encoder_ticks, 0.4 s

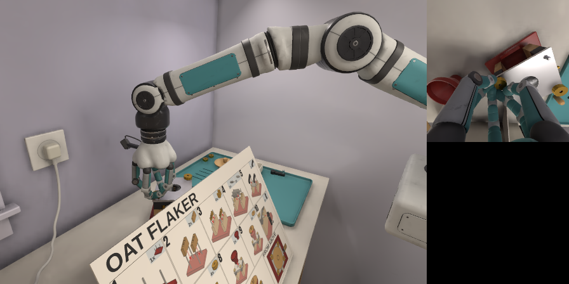R joints -36 58 56 0 67 166, 628 421 907, 0 0 -100, -63 -77 0, 12, tips 0 -16 146, 9 16 138, -8 10 138, -12 -3 139, -9 -13 143. Torso joints 661. Base. Camera 166 722 1259, 62 -70 -36, -73 -68 4
1635,2703,2683,2050,2806,3931,12,0,-16,146,9,16,138,-8,10,138,-12,-3,139,-9,-13,143,661,0,0,2048

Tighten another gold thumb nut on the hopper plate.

1634,2704,2681,2050,2808,3932,0,0,4,133,-9,3,129,-5,-8,130,7,-8,129,10,6,127,661,0,0,2047
